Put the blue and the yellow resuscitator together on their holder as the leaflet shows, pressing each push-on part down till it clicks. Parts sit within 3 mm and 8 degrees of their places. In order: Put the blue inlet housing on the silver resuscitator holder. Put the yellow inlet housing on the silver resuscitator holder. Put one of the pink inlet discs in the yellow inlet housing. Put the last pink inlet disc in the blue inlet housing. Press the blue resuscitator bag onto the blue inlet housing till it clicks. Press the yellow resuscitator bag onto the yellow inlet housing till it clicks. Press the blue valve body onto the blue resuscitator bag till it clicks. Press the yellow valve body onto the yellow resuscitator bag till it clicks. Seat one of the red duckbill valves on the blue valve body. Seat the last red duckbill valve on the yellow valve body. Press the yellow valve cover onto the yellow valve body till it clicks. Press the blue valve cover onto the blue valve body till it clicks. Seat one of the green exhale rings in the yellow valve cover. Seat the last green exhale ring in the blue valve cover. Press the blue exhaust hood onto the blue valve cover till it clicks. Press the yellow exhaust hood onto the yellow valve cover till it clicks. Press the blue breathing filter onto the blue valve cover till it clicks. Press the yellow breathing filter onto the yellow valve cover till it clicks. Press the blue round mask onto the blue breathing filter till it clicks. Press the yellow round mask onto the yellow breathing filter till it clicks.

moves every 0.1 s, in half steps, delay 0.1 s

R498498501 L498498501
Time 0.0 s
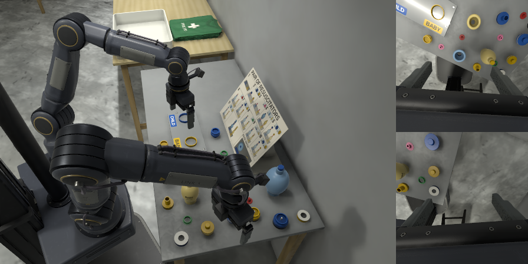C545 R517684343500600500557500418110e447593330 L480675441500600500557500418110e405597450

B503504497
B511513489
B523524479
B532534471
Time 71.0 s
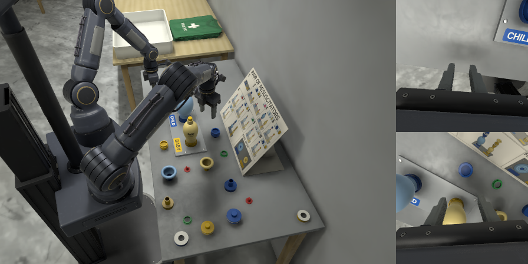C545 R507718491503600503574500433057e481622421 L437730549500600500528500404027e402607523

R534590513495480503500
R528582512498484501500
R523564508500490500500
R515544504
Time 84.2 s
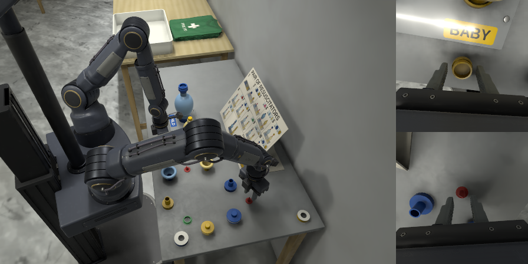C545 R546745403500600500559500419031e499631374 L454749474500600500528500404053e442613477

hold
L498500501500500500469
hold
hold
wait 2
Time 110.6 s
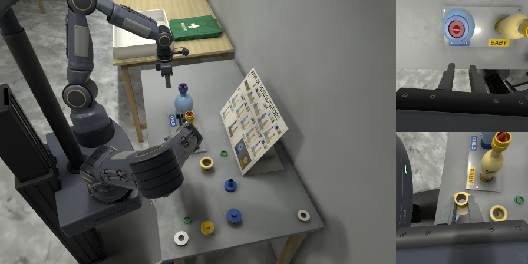C545 R475703441477577559593501536020e475616341 L459695518501600500514500401026e395593500

R522438593499508498500 L437520587500492500500
R523452598499506498500 L440520585502492501500
R526462602498506499500 L441520581502494501500
R525482600498504499500 L450518569500496500500
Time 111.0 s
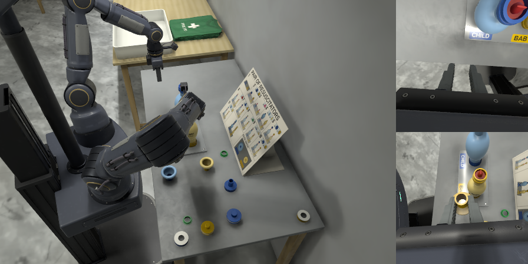C545 R480690460481579559595500531020e478610356 L446699536500600500520500402026e392594504

R520502586499504498500 L460514555500498500500
R514524564 L471510538
R510534540 L482504522
R505534518 L492500508
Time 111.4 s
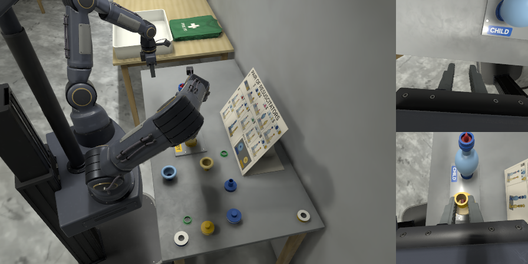C545 R484690479483580558596500529020e486612373 L438703548500600500522500402026e391595508

R503526505
R500514500500500500500
hold
R499498498
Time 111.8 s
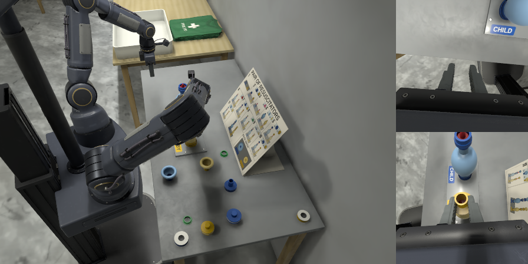C545 R485696481483580558596500528020e489615377 L437703550500600500522500402026e391595508

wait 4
R499498496 L501498496
hold
hold
hold
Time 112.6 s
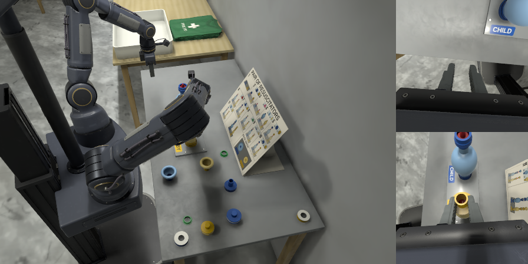C545 R485696481483580558596500529020e488615377 L437703549500600500522500402026e391595508

R498508499
R498516501
R498518501
R498514499
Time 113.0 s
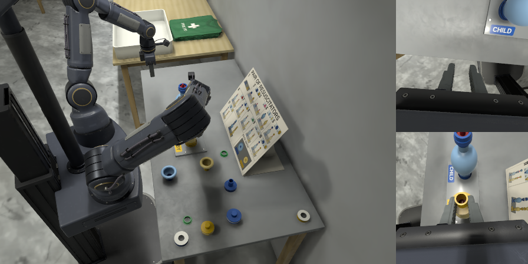C545 R485698481483580558596500528020e489616377 L437703549500600500522500402026e391595508

R497508497
R499504498
R499502496
R500502494502500501500
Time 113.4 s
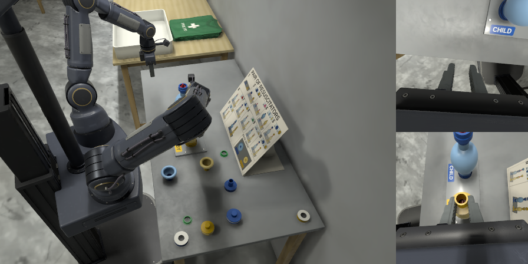C545 R485700481483580558596500529020e490617378 L437703549500600500522500402026e391595508

R500502494506500502500
R502502494510500503500
R499504496512500503500
R499504498512500503500
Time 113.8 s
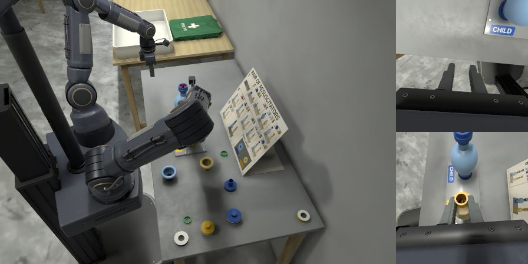C545 R485701480482577562596500529020e491618376 L437703549500600500522500402026e391595508

R498502499510500503500
hold
hold
hold
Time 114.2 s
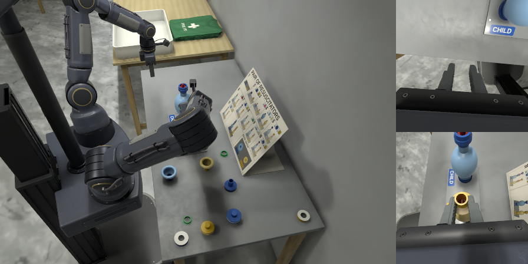C545 R485701480481573565596500528020e493622373 L437703549500600500522500402026e391595508

R498504499
R498508499
R499514498
R499518498
R499524496
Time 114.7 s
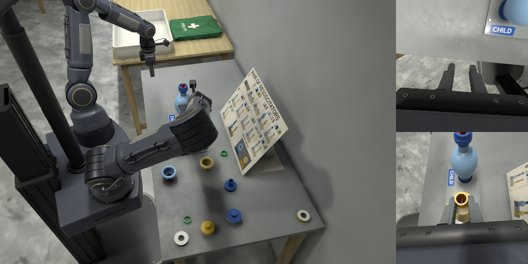C545 R485702481481573566596500528020e494622373 L437703549500600500522500402026e391595508

R497528495
R499528496
R499526496
R499514496
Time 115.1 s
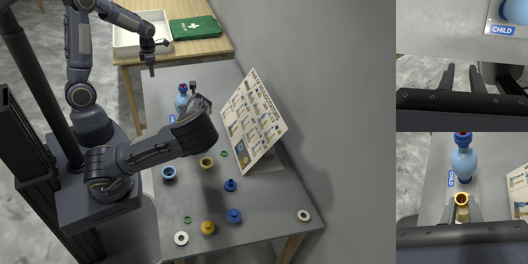C545 R485703481481571567596499529021e495624373 L437703549500600500522500402026e392595508

R497502497
R499494498
R497486497
R497486497
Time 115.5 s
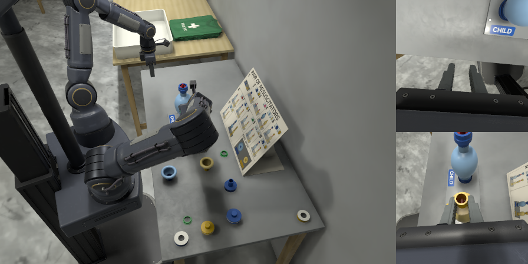C545 R485703481480573566596500529021e494623373 L437703549500600500522500402026e391596508

R497492497498500499500 L497498497
hold
hold
R499502498
R499508498
